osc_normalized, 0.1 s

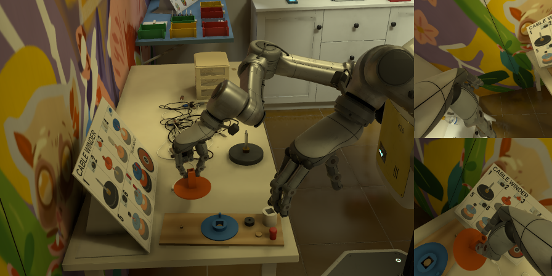R 696 72 150, 1 0 -100, 99 16 1, 7, tips 16 34 134, 17 64 135, 7 49 68, -11 47 60. L 476 453 367, 1 0 -100, -91 -42 0, 104, tips 9 10 133, 25 -112 135, 6 -113 135, -11 -113 131. Base. Camera 636 1067 838, 1 -86 -50, -100 1 -3

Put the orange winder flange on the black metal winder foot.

[-0.089, -0.145, 0.016, 0.012, -0.001, 0.150, 1.00, 0.000, 0.000, 0.000, 0.000, 0.000, 0.000, 0.000, 0.000, 0.000, 0.000, 0.000, 0.000, 0.000, 0.000, 0.000, 0.000, 0.000, 0.000, -1.00, 0.000, 0.000, 0.000, 0.000, 0.000, 0.000, 0.000, 0.000, 0.000, 0.000, 0.000, 0.000, 0.000, 0.000, 0.000]
